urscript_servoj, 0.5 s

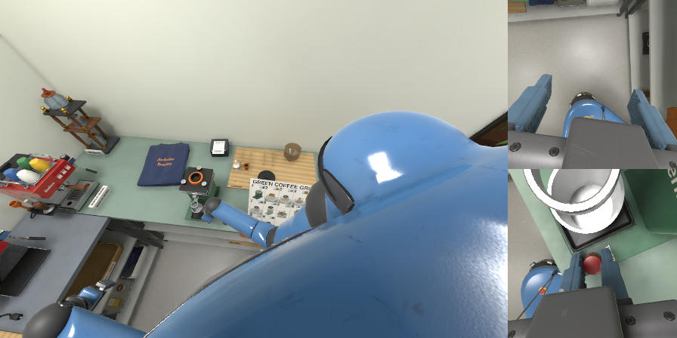R joints -21 3 79 4 -62 -11, 488 -46 840, 30 18 -94, 51 -86 0, 22. L joints 30 -11 129 0 -98 0, 376 387 1032, 29 18 -94, 50 -86 -1, 94. Torso joints 826. Base. Head -38 55. Camera 87 -44 1741, 45 -35 -82, -62 -79 0
servoj([-0.3645, 0.0513, 1.3826, 0.0658, -1.0833, -0.1964]) # right
rq_move(195) # right
servoj([0.5186, -0.1918, 2.2462, -0.0084, -1.7059, 0.0034]) # left
rq_move(0) # left
set_torso([0.826])
set_base([0.000, 0.000, 0.0000])
set_head([-0.6632, 0.9602])

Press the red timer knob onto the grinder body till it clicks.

servoj([-0.3631, 0.0758, 1.2972, 0.0696, -1.0256, -0.2026]) # right
rq_move(228) # right
servoj([0.5115, -0.1820, 2.2348, -0.0124, -1.7077, 0.0089]) # left
set_base([0.000, 0.000, -0.0004])
